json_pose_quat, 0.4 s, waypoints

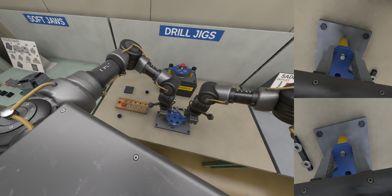R 478 -80 87, 0 -1 -100, -97 -25 0, 34. L 436 83 88, 0 -1 -100, 97 25 0, 34. Base. Head 28 54. Camera 116 34 711, 52 28 -81, 47 -88 0
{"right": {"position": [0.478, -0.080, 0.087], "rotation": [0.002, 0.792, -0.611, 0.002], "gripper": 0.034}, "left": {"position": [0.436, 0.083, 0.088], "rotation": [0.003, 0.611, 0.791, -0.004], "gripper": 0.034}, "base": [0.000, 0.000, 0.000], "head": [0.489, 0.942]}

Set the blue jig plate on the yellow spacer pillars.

{"right": {"position": [0.477, -0.079, 0.079], "rotation": [-0.002, 0.793, -0.610, 0.002], "gripper": 0.001}, "left": {"position": [0.434, 0.084, 0.079], "rotation": [0.001, 0.610, 0.793, -0.005], "gripper": 0.000}}
